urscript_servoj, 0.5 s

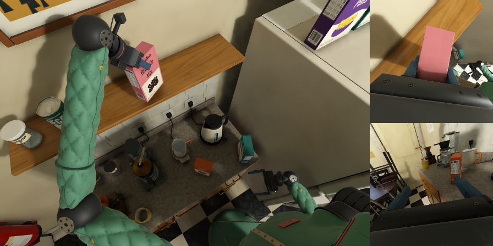R joints -42 3 12 138 -87 72 -81, 326 -143 169, 41 91 -7, 91 -41 1, 110. L joints 103 35 -59 82 -79 99 -7, 840 150 837, 24 -44 -86, -88 -48 0, 52. Torso joints 945. Camera 332 232 1292, 43 -19 -88, -50 -86 -6
servoj([-0.7280, 0.0543, 0.2039, 2.4146, -1.5118, 1.2561, -1.4206]) # right
rq_move(0) # right
servoj([1.7938, 0.6080, -1.0326, 1.4356, -1.3762, 1.7243, -0.1149]) # left
rq_move(135) # left
set_torso([0.945])

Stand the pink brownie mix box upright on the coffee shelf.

servoj([-0.7306, 0.0539, 0.2045, 2.4159, -1.5107, 1.2565, -1.4230]) # right
servoj([1.7929, 0.5695, -1.0478, 1.3372, -1.4090, 1.7130, -0.1838]) # left
rq_move(156) # left
